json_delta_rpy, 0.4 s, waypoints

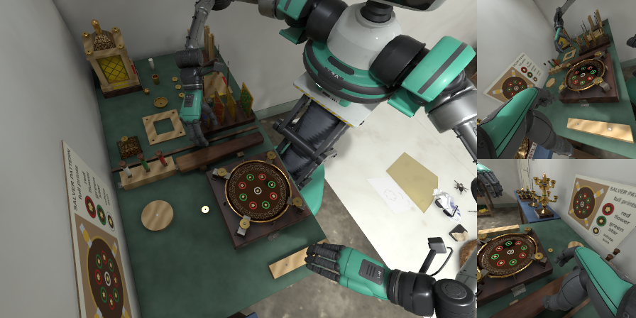R 463 -174 170, -20 43 -88, 92 40 -2, 70, tips 15 4 125, 24 89 126, 6 90 125, -10 41 66, -21 39 59. L 514 321 208, 5 -17 -98, -24 95 -18, 92, tips 15 7 124, 21 -100 126, 4 -101 125, -12 -101 122, -27 -100 105. Base. Camera 755 188 805, -40 -31 -86, -71 70 8

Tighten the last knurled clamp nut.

{"done": true}
